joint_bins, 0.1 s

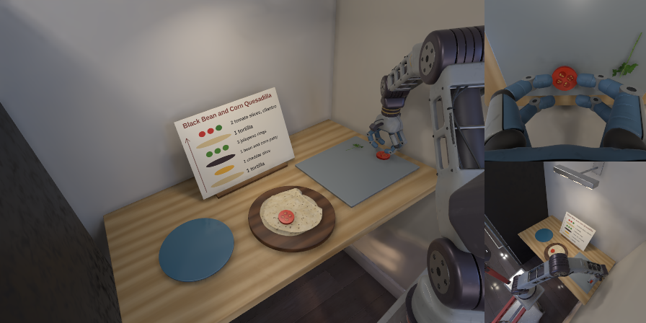R joints 45 38 88 0 54 -38, 730 -439 45, 0 0 -100, 99 -12 0, 32, tips 18 -24 130, 18 24 130, -18 23 130, -18 -24 130. Torso joints 375. Camera 261 474 698, 71 -42 -57, -58 -80 -14

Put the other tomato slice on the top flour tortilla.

128 129 129 128 126 128 70 128 126 128 128 130 128 128 130 128 128 126 128 128
